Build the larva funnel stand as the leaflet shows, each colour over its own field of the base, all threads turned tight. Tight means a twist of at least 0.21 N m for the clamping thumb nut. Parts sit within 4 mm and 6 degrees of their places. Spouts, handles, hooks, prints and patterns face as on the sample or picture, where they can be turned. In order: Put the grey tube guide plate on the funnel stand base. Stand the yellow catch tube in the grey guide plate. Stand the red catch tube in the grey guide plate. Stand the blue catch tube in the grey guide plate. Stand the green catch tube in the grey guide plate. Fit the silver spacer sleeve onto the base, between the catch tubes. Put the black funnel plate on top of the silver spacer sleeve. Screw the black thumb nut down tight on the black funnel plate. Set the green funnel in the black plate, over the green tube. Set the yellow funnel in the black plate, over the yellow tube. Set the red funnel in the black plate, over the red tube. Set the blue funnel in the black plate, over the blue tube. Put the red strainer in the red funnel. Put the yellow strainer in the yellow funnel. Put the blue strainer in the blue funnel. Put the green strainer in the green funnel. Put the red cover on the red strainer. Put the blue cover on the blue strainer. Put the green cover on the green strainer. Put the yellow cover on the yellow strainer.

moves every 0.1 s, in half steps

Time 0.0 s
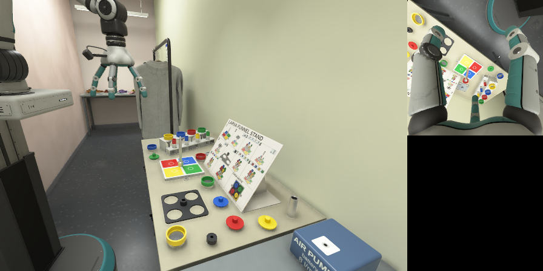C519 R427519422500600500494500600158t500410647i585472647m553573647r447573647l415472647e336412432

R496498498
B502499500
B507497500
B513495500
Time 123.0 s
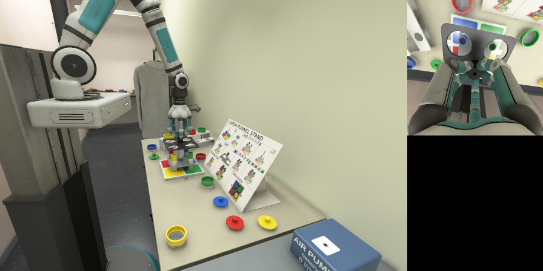C519 R473573465500600500452500412023t500481646i518494646m511516647r488517646l480494646e431421438

R495500496500562500500
R497498496500534500500
hold
hold
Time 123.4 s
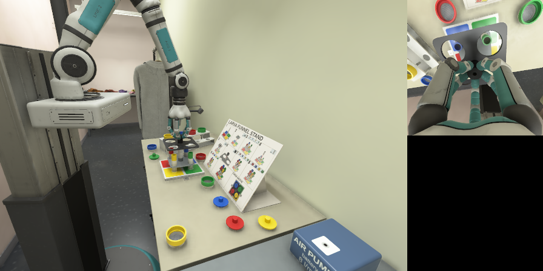C519 R473573465500600500428500430023t500481646i518494646m511516647r488517646l480494646e431421438

Rt500516491i478507486m485481485r512480486l522508486
R497500496500498500500t500506497i492502496m494493496r504493496l508503496
R497500496500496500500t500499500i501500500m501500500r500500501l500500501
R496500498500492500500m501500500r500501500l500500499
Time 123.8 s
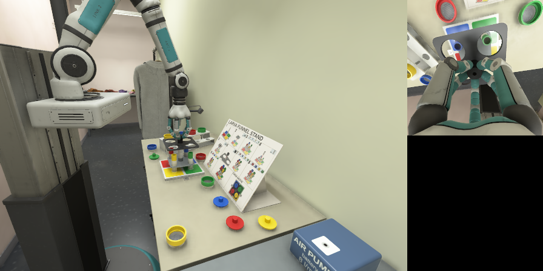C519 R473573465500600500430500428026t500479647i519493647m512517647r487518647l479493647e431421438

R496500498500484500500m501501500l500500499
R497500496500470500500t500500499i500500499r500501499l500500499
R497500496500446500500t500498499i502499499m501502499r498502499l498500499
R496500498500424500500t500494500i507498500m504506500r496506500l494499500
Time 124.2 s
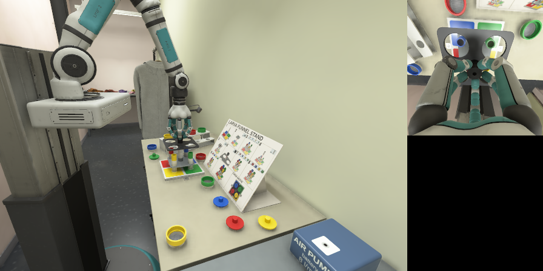C519 R473573465500600500456500410030t500477646i521493646m513518647r486519646l477492646e431421438

R496498498500408500500t500491500i509497500m505506500r495506500l491498500
R499498497500400500500t500494500i506498500r497503500l495499500
R499498497500396500500t500498500r499501500
R499498497500396500500l501500500
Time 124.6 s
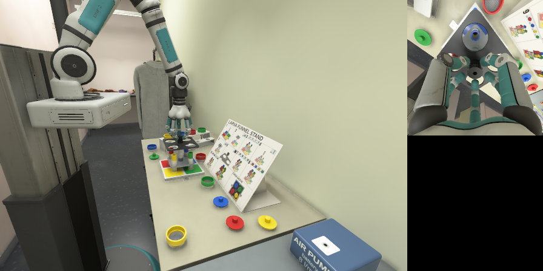C519 R473573465500600500530500405043t500470647i528491646m517523647r483524646l471491646e431421439

R498498499500396500500t500501500
R498498499500396500500
R497498496500394500500
R497498496502394501500
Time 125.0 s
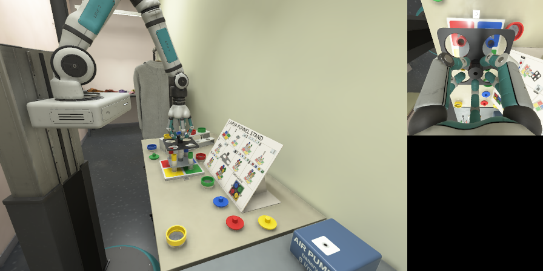C519 R473573465500600500589500455043t500471647i528491646m518524647r483524646l472491646e431421438

R499498497500396500500
R499498497500396500500
R498498499500396500500
R498498499500396500500
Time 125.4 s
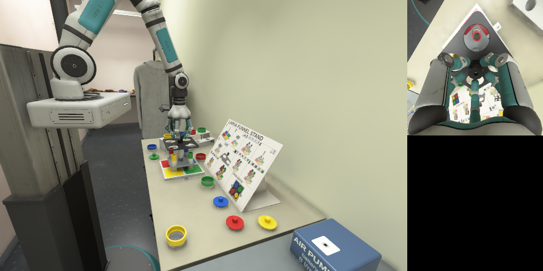C519 R473573465500600500595500532043t500471647i528491646m518524647r483524646l472491646e431421438

R496498498500396500500
R497498496500396500500
R499498497500396500500
R499498497500396500500
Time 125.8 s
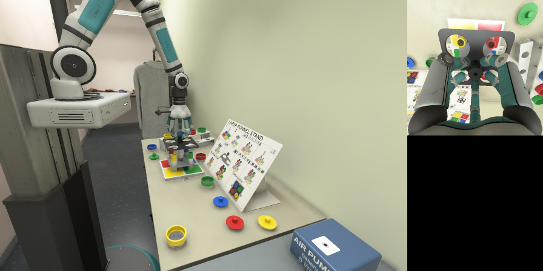C519 R473573465500600500544500590043t500471647i528491646m518524647r483524646l472491646e431421438

R496500498500396500500
R496500498500396500500
R499498497500396500500
R499498497500396500500
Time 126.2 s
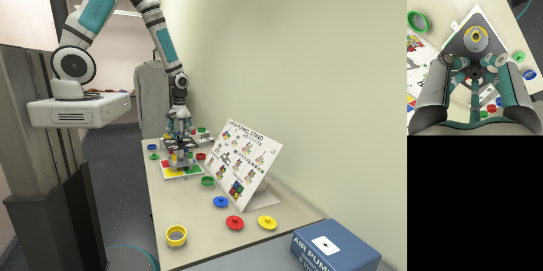C519 R473573465500600500466500594043t500471647i528491646m518524647r483524646l472491646e431421438

R499498497500396500500
R496498498500396500500
R496498498500396500500
R499498497501396498500t500502500i499501500m498498499r501499500l501500500
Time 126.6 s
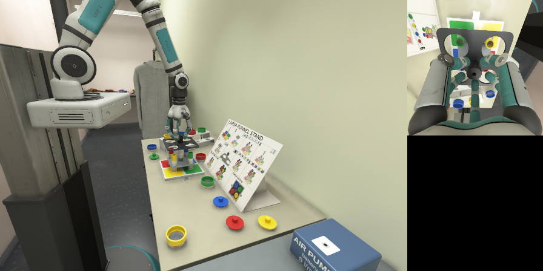C519 R473573465500600500409500542042t500471647i528491646m518524647r483524646l472491646e431421439

R499498497501396498500t500505500i496502500m496496499r502497500l504501500
R497498496500398500500m497496500
R496498498500416500500t500505500i496501500m497496500r502497500l504502500
R499498497500438500500t500505500i496501500m497496500r503497500l504502500
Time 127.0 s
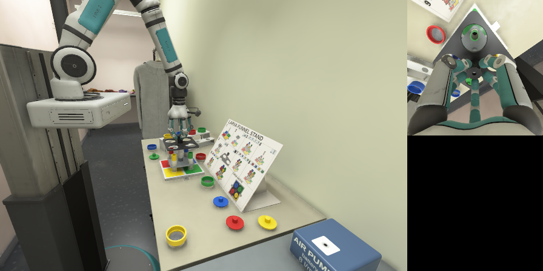C519 R473573465500600500403500475032t500476647i524492646m514519647r485521646l476492646e431421438

R499498497500466500500t500505500i496501500m497496500r503497500l504502500
Rt500499500i496501500m497496500r503496500l505501500
Ri495501500m497496500r502496500l500499500
Ri495502500m500500499r500499500l500500499
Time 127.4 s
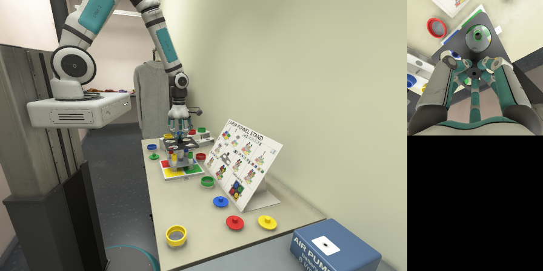C519 R473573465500600500406500466027t500476647i520493647m512516647r487517647l478492647e431421438

R498500499500502500500t500501499i500500499m499499499l502501499
R498498499500514500500t500509496i490504494m493490494r507491494l513505494
R498498499500528500500t500515493i483506489m488484489r511484489l520507489
R498496499500554500500t500515492i480507488m486482487r512482488l522507488
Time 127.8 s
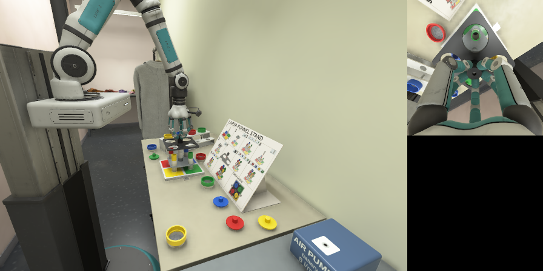C519 R473573465500600499402500481024t500479646i519494646m512514646r489516646l479494646e431421439

R498496499500578500500i480507488
R499496497501592498500t500516492i479507487m485482486r512482488l523506487
R499496497501600498500t500517491i477508485m483479484r513480486l526507485
R499496497500604500500t500519489i474509483m482477481r515477483l529507482
